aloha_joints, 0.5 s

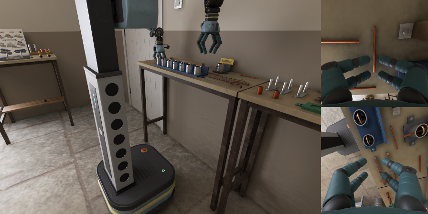R joints 116 50 -125 125 -84 68 -92, 384 -173 961, 0 1 -100, 94 -33 -1, 32, tips 19 -24 131, 19 24 131, -19 24 131, -19 -24 131. L joints 87 64 -118 96 -95 59 -62, 446 352 821, 0 0 -100, -9 -100 0, 14, tips 19 15 109, 19 -15 109, -19 -15 109, -19 15 109. Torso joints 731. Base. Camera -314 -755 1063, 51 74 -43, 82 -57 -1
[1.522, 1.120, -2.066, 1.673, -1.653, 1.035, -1.085, 0.13, 0.019, 0.015, 0.109, 0.019, -0.015, 0.109, -0.019, -0.015, 0.109, -0.019, 0.015, 0.109, 2.027, 0.864, -2.189, 2.175, -1.465, 1.189, -1.609, 0.29, 0.019, -0.024, 0.131, 0.019, 0.024, 0.131, -0.019, 0.024, 0.131, -0.019, -0.024, 0.131, 0.731, 0.000, 0.000, 0.000]

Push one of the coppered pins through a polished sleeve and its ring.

[1.501, 1.106, -2.068, 1.656, -1.658, 1.014, -1.080, 0.12, 0.019, 0.015, 0.109, 0.019, -0.015, 0.109, -0.019, -0.015, 0.109, -0.019, 0.015, 0.109, 2.027, 0.864, -2.189, 2.174, -1.464, 1.189, -1.609, 0.29, 0.019, -0.024, 0.131, 0.019, 0.023, 0.131, -0.019, 0.024, 0.130, -0.019, -0.024, 0.131, 0.731, 0.000, 0.000, 0.000]
